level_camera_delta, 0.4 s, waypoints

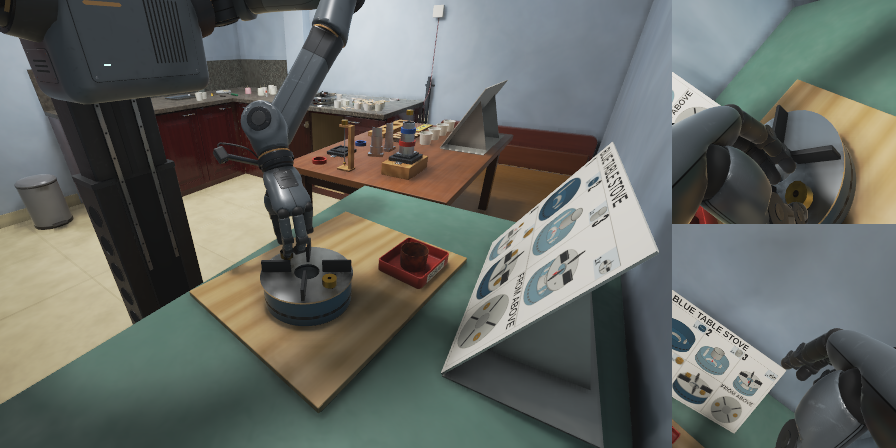R 69 -133 501, 0 100 0, 83 0 -56, 96, tips 17 -13 122, 29 106 123, 6 107 125, -18 107 121. L -95 324 527, -1 100 0, -51 0 86, 28, tips 17 -25 123, 26 -69 125, 6 -69 124, -13 -40 67. Camera 424, 0 47 88, 100 1 0

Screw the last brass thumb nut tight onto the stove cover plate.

R500500502500500500500 L499500500500389499501t500500500i500500500m500500500r500500500
